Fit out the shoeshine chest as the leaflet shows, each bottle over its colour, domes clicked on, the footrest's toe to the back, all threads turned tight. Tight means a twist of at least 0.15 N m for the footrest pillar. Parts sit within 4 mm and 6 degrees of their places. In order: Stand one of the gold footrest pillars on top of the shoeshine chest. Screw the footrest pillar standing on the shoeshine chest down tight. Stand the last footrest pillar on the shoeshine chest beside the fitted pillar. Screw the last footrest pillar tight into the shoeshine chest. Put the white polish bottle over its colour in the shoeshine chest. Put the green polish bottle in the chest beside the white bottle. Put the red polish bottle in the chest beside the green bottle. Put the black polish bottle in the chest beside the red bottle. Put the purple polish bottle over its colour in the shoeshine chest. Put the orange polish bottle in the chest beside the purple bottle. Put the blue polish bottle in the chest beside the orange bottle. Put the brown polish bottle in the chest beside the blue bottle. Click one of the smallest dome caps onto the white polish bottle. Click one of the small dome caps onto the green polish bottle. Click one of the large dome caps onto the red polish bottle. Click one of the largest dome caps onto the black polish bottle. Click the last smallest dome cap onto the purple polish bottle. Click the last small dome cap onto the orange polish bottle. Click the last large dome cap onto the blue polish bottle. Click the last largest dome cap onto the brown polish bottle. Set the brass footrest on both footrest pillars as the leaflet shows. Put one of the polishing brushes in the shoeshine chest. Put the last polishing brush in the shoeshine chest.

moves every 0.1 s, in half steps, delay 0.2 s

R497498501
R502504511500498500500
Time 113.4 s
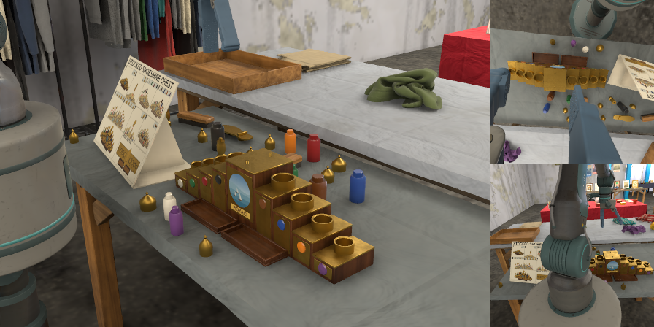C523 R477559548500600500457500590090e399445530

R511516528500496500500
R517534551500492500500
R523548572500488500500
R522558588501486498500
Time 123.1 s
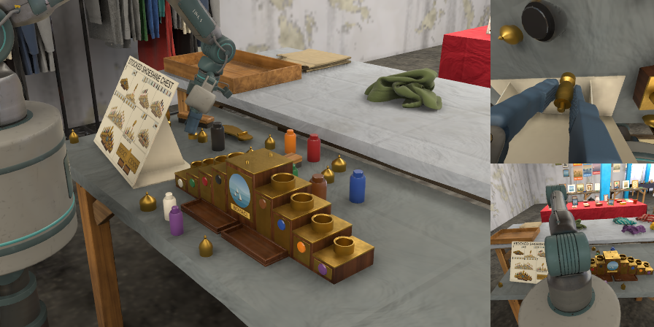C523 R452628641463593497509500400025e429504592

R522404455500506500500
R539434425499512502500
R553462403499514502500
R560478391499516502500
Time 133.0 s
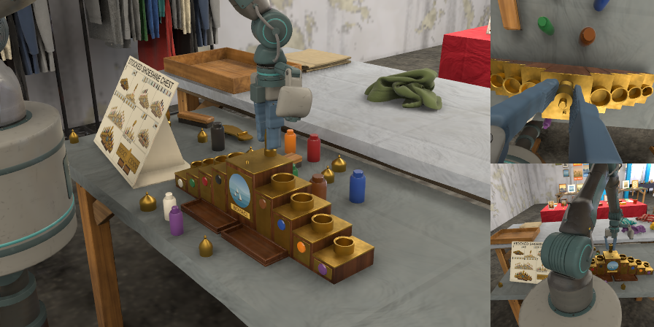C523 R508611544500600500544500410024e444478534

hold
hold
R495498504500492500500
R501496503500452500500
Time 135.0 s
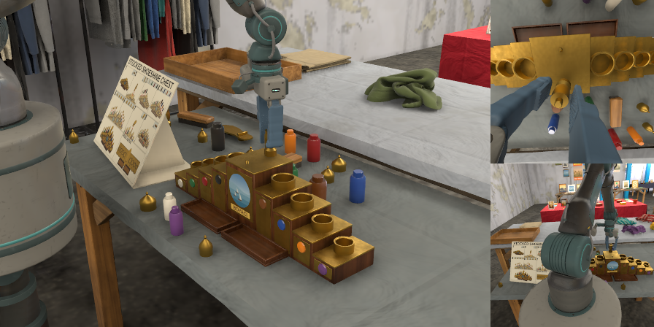C523 R505611551501600500450500587036e442476538

R488496485500380500500
R491498485499380502500
R496498483499380502500
R501498484500380500500
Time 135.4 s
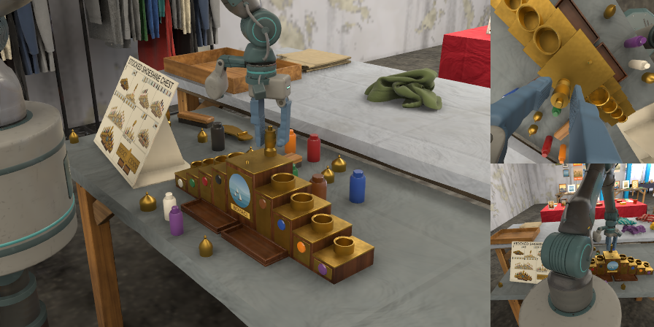C523 R503611548500600500401500517036e442475536

R502496485500380500500
R507496485498380499500
R509498489498380499500
R512498496500380500500
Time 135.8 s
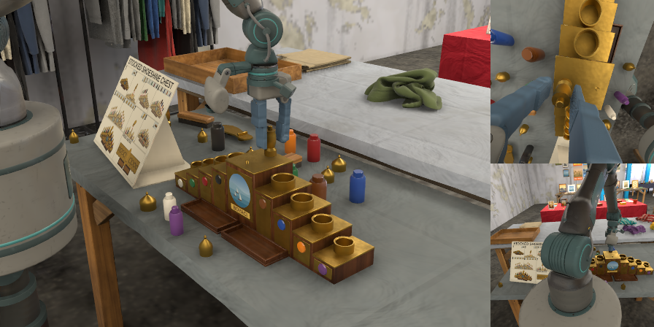C523 R504611545500600500425500434036e442475534

R511498502500388500464
R508498503498428499500
R501498503499472497500
hold
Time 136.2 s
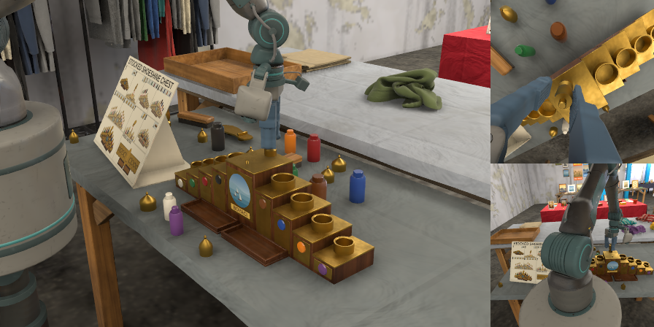C523 R507611544499600500489500401031e443477534

R498498503500502500500
hold
R498498503500510500500
R492498505500550500500
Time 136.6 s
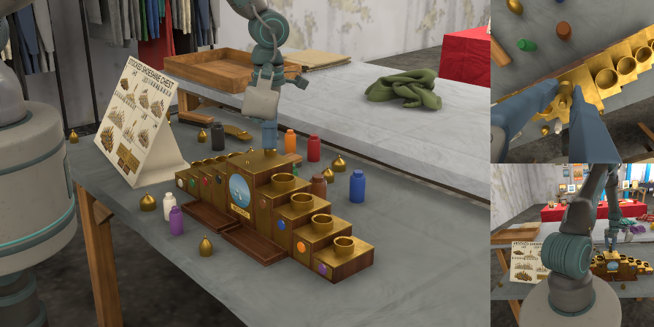C523 R507611544500600500491500400024e443477534

R490500505500594500500
R487502509500618500500
R488504511500622500500
R490504512500622500500
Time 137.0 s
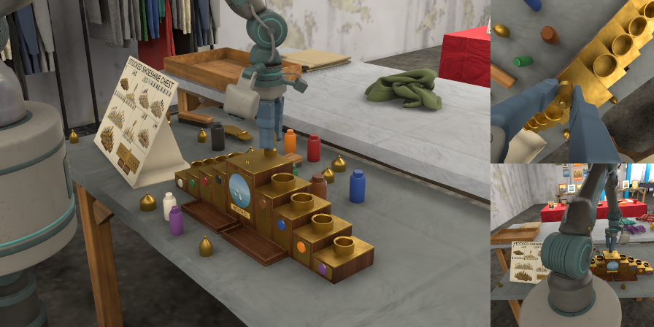C523 R505611545500600500439500420024e443476535

R493504515500622500500
R496504514500622500500
R498504515500622500500
R500504514503622499500
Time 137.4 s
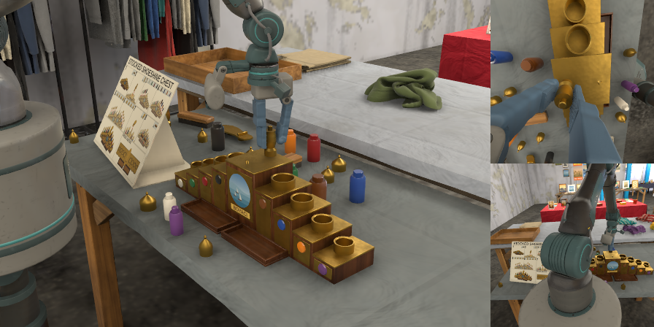C523 R504611547500600499400500497024e442476536

R503504514503622499500
R505504510503622499500
R506504509501624498500
R507504507501624498500
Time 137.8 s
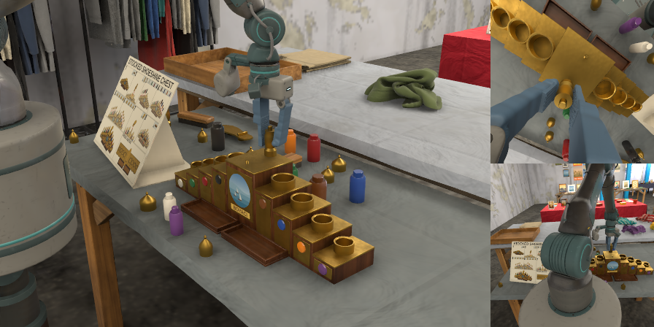C523 R505611550500600499434500575024e443477537

R508502505501622498500
R509502501501622498500
R508502498501622498500
R507502497501622498500
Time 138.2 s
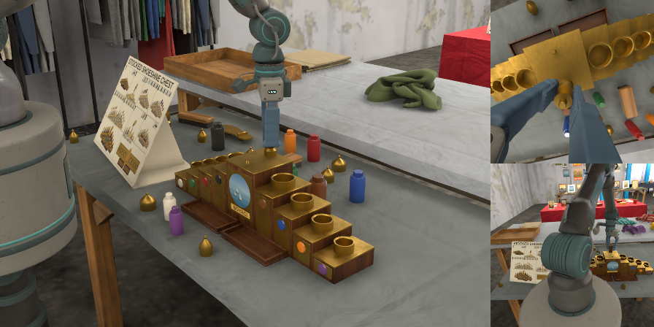C523 R508611550499600500517500599024e444478538

R506502494499624497500
R503502492499624497500
R501502491499624497500
R498504492498622499500
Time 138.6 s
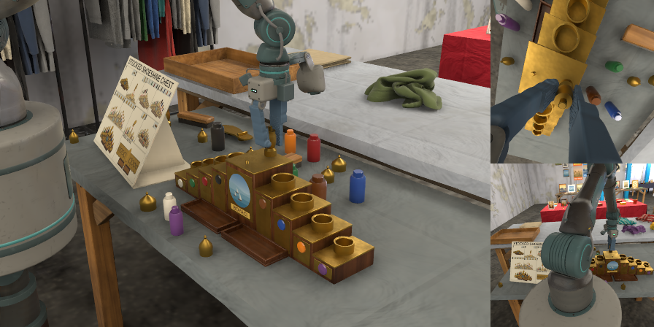C523 R510611549499600500587500549024e445479537

R496504491498622499500
R494504491498624499500
R491504492498624499500
R488502492498624499500
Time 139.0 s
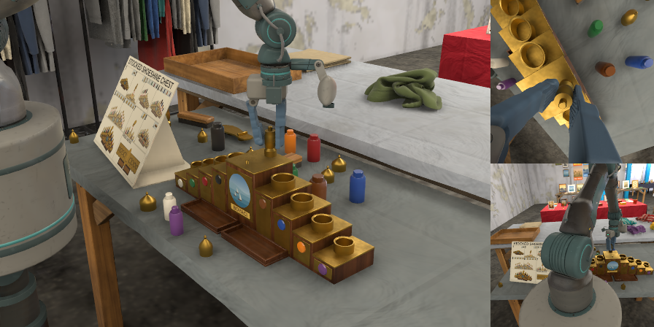C523 R510612546500600501593501464024e445479535

R489502495498614499500
R491502499497574501500
hold
hold
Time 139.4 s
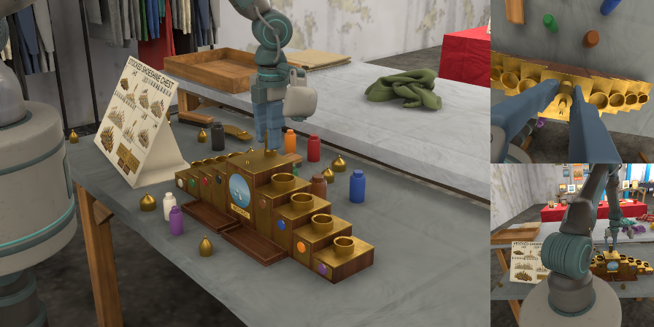C523 R509612544500600501544500410024e444478534

hold
R498502503498502499511
hold
hold
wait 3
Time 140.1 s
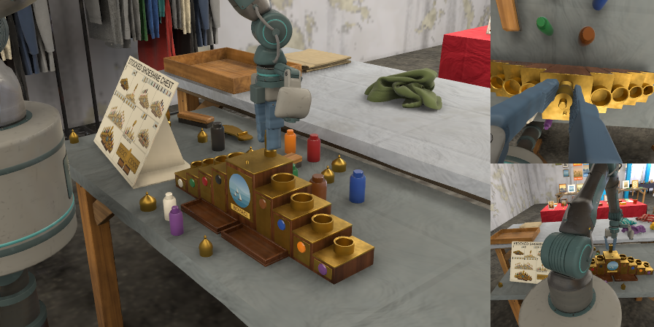C523 R508612544500600500542500409024e444478534

hold
hold
R498496503500474500500
R505494503500428500500
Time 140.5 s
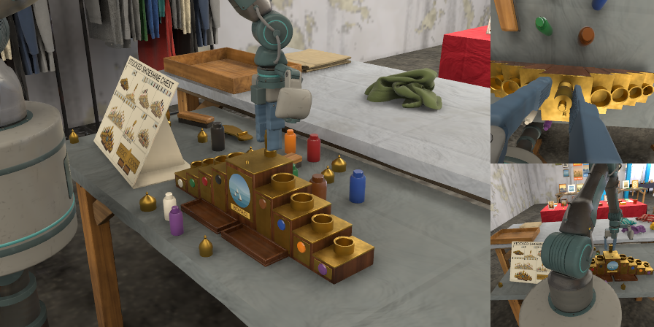C523 R509612544500600500542500409035e444478534

R510492506500392500500
R510494511500380500500
R505496515500380500500
R499498516500380500500
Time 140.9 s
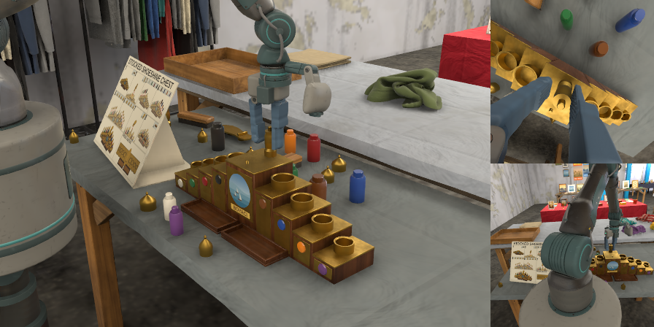C523 R511611546500600500589500455035e445479535

R496498517500380500500
R495498516500380500500
R490498515501380498500
R487496513503380499500
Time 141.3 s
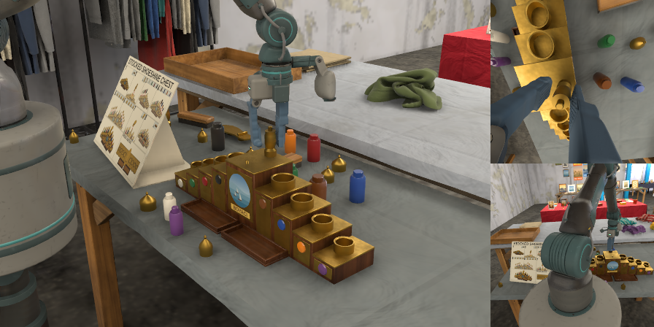C523 R511612549500600499591501541035e445480537

R484496511502380501500
R483498508500380500500
R482498505500380500500
R481496500500380500500
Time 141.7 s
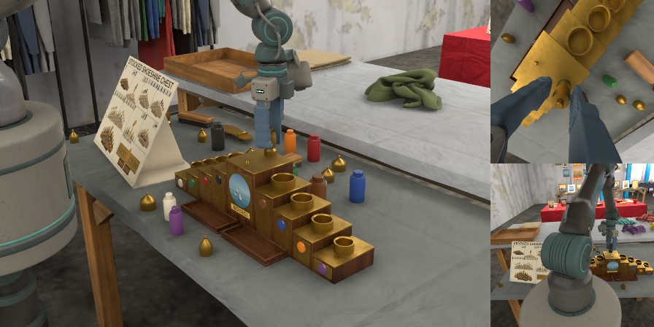C523 R508612551500600500526500597035e444478538

R482496495500378500500
R484498492500378500500
R485498490499380502500
R487498487499380502500
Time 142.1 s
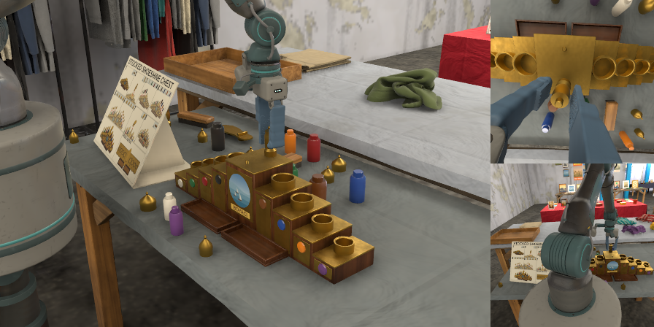C523 R505611551501600500441500581035e442476538

R491496485500380500500
R494498484500380500500
R496498483500380500500
R501498484500380500500
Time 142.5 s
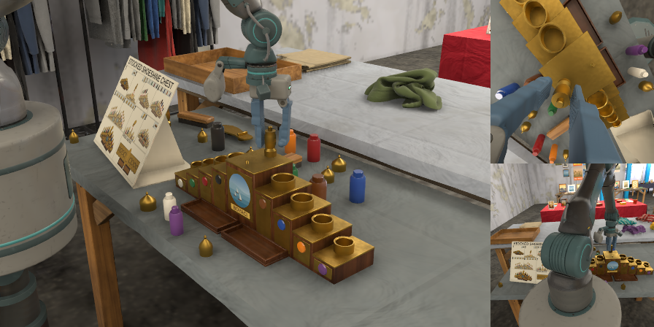C523 R503611548500600500400500506035e442475536

R505496484498380499500
R509496487498380499500
R510498492498380499500
R513498499500380500500
